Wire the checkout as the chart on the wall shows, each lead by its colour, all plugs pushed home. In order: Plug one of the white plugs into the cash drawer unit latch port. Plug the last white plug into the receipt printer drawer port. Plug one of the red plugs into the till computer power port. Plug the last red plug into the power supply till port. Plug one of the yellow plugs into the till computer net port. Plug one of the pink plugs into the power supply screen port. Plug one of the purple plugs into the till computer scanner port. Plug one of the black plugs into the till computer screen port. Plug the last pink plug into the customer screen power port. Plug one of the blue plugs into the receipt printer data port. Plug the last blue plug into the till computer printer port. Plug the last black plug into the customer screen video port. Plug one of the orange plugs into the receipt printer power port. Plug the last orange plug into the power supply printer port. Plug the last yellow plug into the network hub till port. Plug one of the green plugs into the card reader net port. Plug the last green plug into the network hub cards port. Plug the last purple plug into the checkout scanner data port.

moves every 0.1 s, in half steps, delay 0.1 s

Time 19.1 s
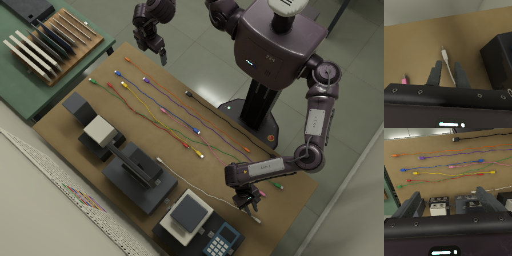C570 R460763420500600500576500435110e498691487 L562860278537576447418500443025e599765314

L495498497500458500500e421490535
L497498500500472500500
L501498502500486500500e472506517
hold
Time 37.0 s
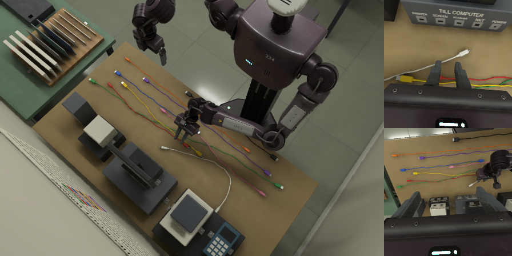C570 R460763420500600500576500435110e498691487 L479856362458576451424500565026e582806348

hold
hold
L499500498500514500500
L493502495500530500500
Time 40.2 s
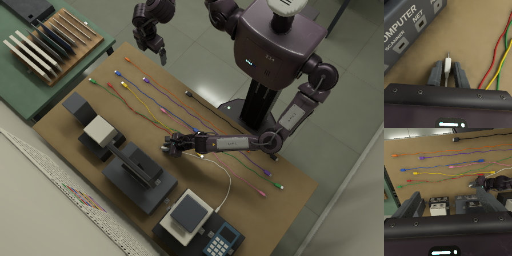C570 R460763420500600500576500435110e498692487 L461874360437577512518500598023e576795341

hold
hold
hold
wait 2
L505470493500494500500
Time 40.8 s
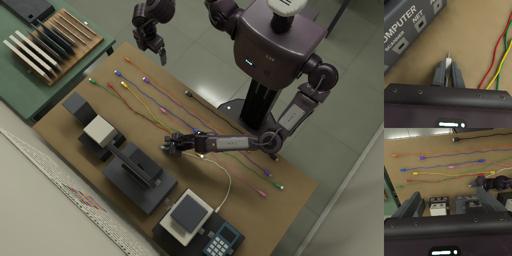C570 R460763420500600500576500435110e498692487 L461874360437577512518500598011e576795341

L508438485500488500500
L519412473500484500500
L532404464500478500500
L558422451500470500500
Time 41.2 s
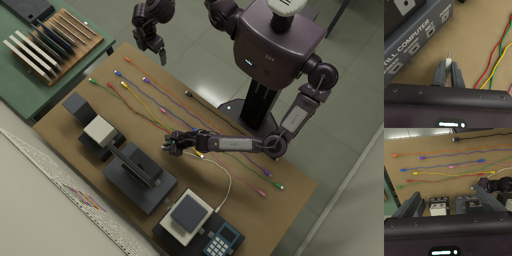C570 R459763420501600500576500435110e498692487 L463862356436577506510500599011e580792335

L586450443500464500500e578506461
L599472440500462500500
L606482439500460500500
L607486440500460500500
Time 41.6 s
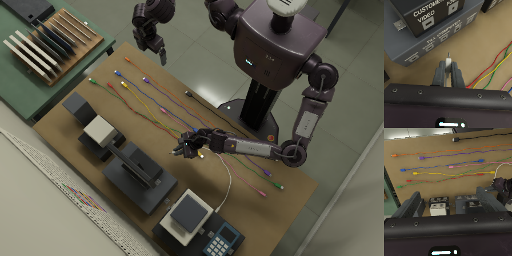C570 R460763420501600500576500435110e498691487 L479850344437577490484500599011e597792326

L607486440500460500500
L606486439500462500500
L608488438502462499500
L606488436502460499500
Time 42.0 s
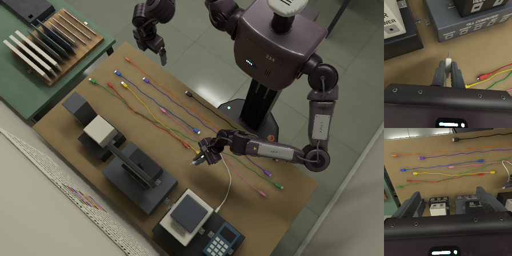C570 R460763420501600500576500435110e498692487 L502846331442576472456500590011e617791322

L600490429499462498500
L571496411499466498500
L541504395500472500500
L510512387502480499500
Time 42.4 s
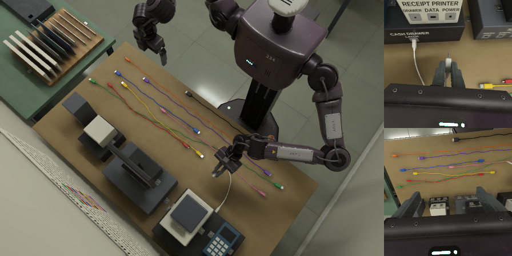C570 R460763420500600500576500435110e498692487 L522844315452576457433500574011e632787321

L489512390500486500500
L480512419500492500500
L480510453
L490506482497498500500
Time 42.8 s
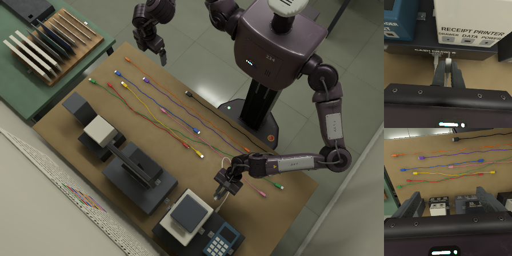C570 R460763419500600500576500435110e498691487 L522847292458577452425499566011e630786320

hold
hold
hold
L500500500
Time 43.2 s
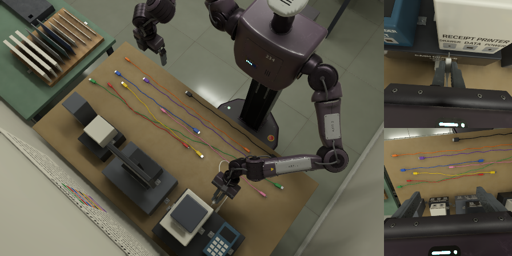C570 R460763420500600500576500435110e498692487 L520848290458577451424500565011e628786320

L497498497
L496496495
L495498494
L495498494
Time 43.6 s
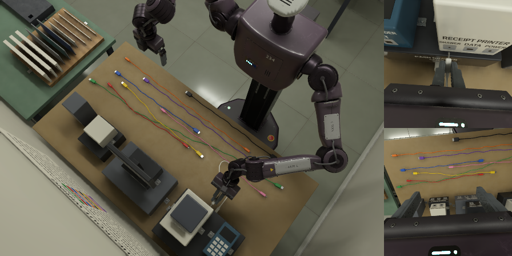C570 R460763419500600500576500435110e498692487 L519848289458577451424500565011e627786320

L495498494
L495498494
L495498494
L495498494
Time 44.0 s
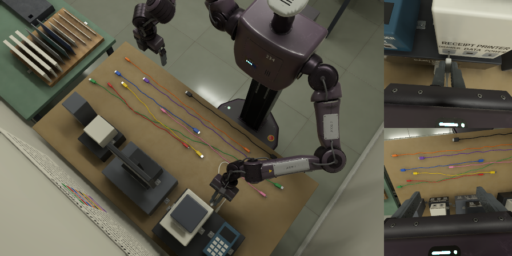C570 R460763420500600500576500435110e498692487 L518848287458577451424500565011e625786319

L495498494
L493496492
L492498491
L491498489
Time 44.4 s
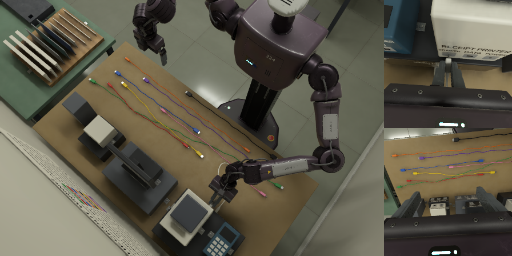C570 R460763420500600500576500435110e498692487 L517848286459577451424501565011e624786319

L492498491
L489498488
L487498485500500503500
L486498483
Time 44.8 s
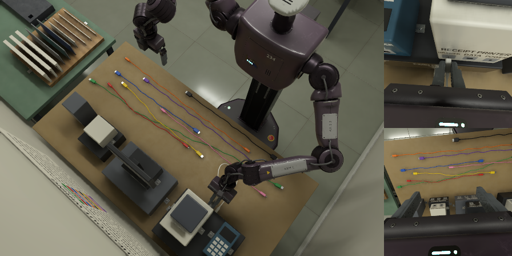C570 R460763420500600500576500435110e497691486 L516848285459577452424501565011e622786319

L487498485
L500500500500500500500
L499498498498500501500
hold
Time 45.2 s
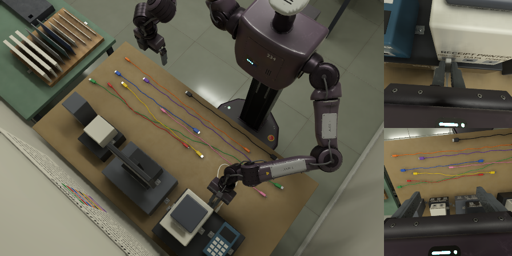C570 R460763420500600500576500435110e497691486 L515848284459578452424500565011e622786319

L499498498
hold
hold
L501498502500500500500
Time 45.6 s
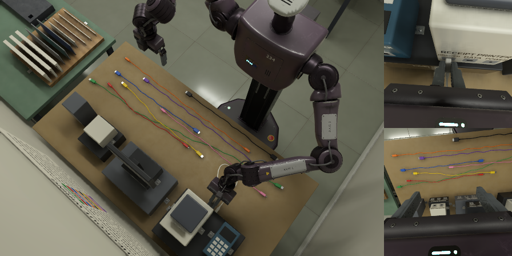C570 R460763420500600500576500435110e498691487 L515848284459577452424501565011e622786319

hold
hold
hold
L501498502500500500512
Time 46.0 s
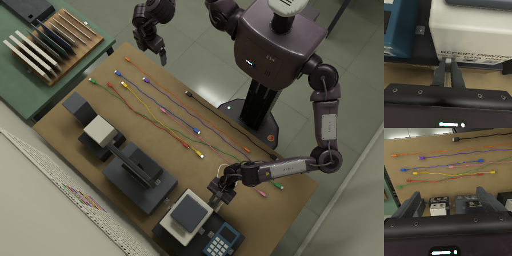C570 R460763419500600500576500435110e498691487 L515848284459577452424501565011e622786319

hold
hold
hold
R503498503500500500460 L504496505
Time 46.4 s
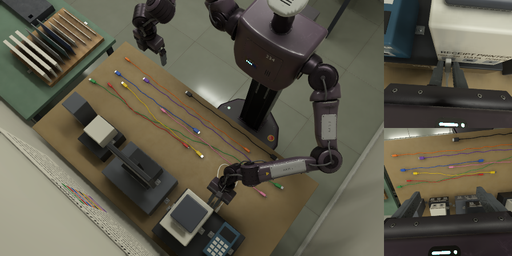C570 R460763420500600500576500435110e498692487 L515848284459578452424501565023e622786319

R503498503500500500460 L515476517500500503500
R503498500500500500460 L529454527
R504498502 L555438532498498501500
R504498502498500501460 L577434531500494500500
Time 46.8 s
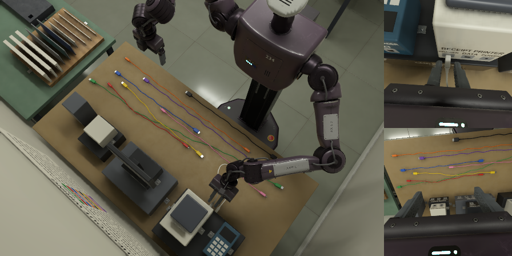C570 R460763419501600500576500435095e498691487 L518843288458577452424500565023e626785319

R503498503498500501460 L597446511500490500500
R501500502500500500460 L610464492500488500500
R503500500500500500472 L616474478500486500500
L618478474500486500500
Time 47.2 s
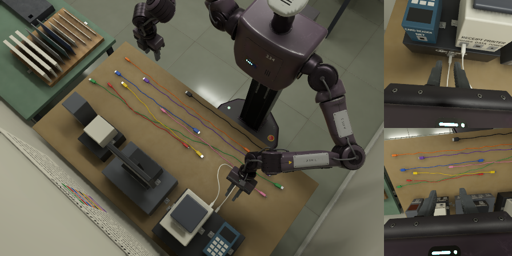C570 R460763420500600500576499435037e498692487 L538831291461576448420500560023e642779320

L618478474500486500500
L616476475500486500500
L615476476500486500500
L609478479500486500500
